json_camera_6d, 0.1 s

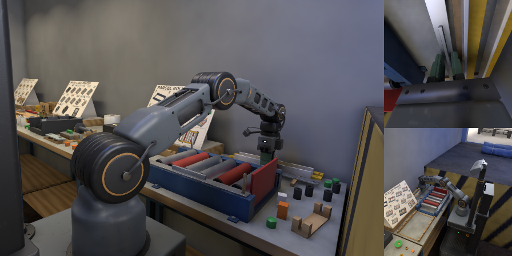R 285 128 855, -6 98 17, 60 -10 79, 17. Base. Camera 299, 6 -98 -17
{"arm": {"position": [0.285, 0.128, 0.855], "rotation": [-0.798, -0.146, 0.585, 0.600, -0.100, 0.794], "gripper": 0.017}, "base": [0.000, 0.000, 0.000]}

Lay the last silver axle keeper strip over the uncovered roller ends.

{"arm": {"position": [0.284, 0.137, 0.857], "rotation": [-0.798, -0.146, 0.585, 0.600, -0.101, 0.793], "gripper": 0.017}, "base": [0.000, 0.000, 0.000]}
